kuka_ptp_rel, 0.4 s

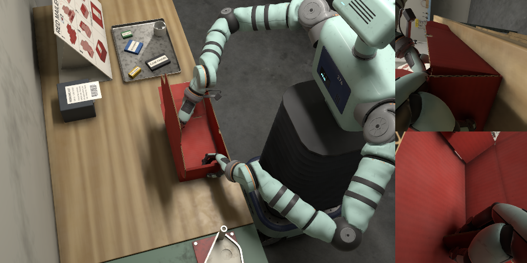R joints 62 45 -55 99 64 -69 28, 572 -99 16, 24 -18 -95, 63 78 2, 0, tips 10 36 103, 17 46 104, 4 50 104. L joints 49 55 -45 109 81 -49 -36, 531 111 30, 57 -8 -82, 4 100 -7, 21, tips 12 -31 103, 17 -65 105, 3 -64 104. Torso joints 213. Base. Camera 798 652 1216, -20 -50 -85, -96 28 6

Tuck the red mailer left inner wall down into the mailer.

R: PTP_REL {A1 0.71, A2 0.27, A3 0.20, A4 0.40, A5 0.99, A6 -0.87, A7 0.37}
R: SET_thumb({thumb_x 0.3, thumb_y -1.3, thumb_z 0.4})
R: SET_index({index_x 0.1, index_y 0.3, index_z 0.0})
L: PTP_REL {A1 -0.81, A2 -0.49, A3 -0.28, A4 -0.89, A5 -0.41, A6 0.98, A7 -1.39}
L: GRIP(6.8)
L: SET_thumb({thumb_x -1.0, thumb_y 0.1, thumb_z 0.0})
